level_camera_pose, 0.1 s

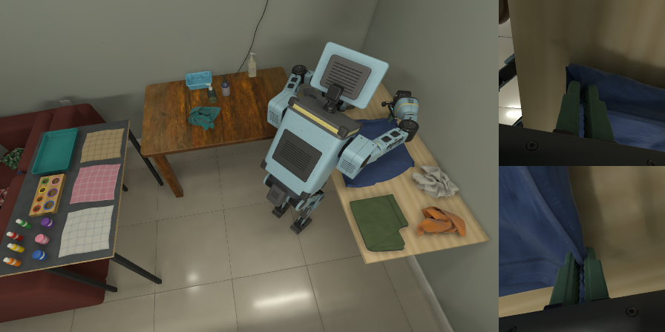R 901 1343 1240, 1 100 1, -3 -1 100, 7. L 509 1301 1235, 0 100 0, 100 0 2, 7. Base. Camera 2207, -3 83 55, 100 4 0
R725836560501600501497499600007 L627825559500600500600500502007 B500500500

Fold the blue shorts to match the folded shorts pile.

R725833559501600501497499600006 L627821559500600500600500502005
